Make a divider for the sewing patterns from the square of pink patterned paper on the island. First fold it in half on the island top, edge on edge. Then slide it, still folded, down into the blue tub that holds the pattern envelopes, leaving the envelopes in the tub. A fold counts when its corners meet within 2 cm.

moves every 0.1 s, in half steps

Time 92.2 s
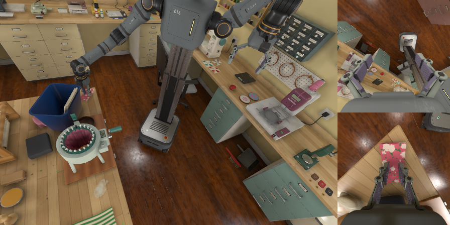C550 R386719452500600500595500468025e439631506 L591578383500600500406500533106e628511455

R501500502500632500500
R501500502500616500500
R501500502500592500500
R501500502500570500500
R501500502500544500500
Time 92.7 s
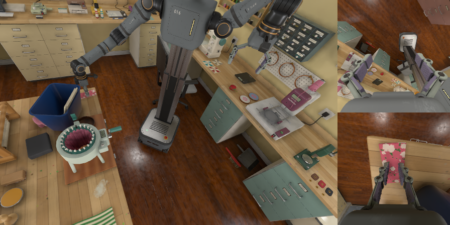C550 R386719452500600500549500413025e439631505 L591578383500600500406500533106e628511455

hold
hold
hold
hold
hold
R514500509
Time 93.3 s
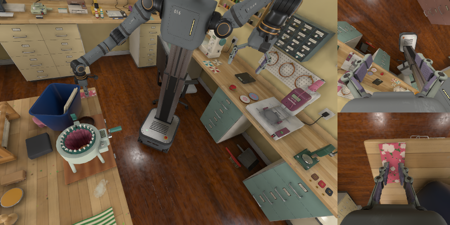C550 R386719452500600500540500408025e439631505 L591578383500600500406500533106e628511455

R525500514
R534500519
R540500521
R540500521
R538500520
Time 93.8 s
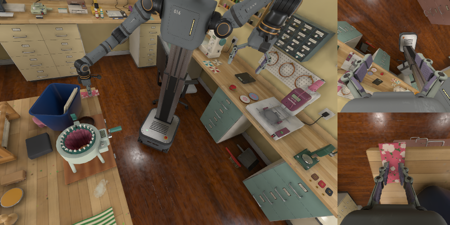C550 R391719455499600500540500408025e440632512 L591578383500600500406500533106e628511455

R528500517
hold
R508490507
R503476503
R501446502
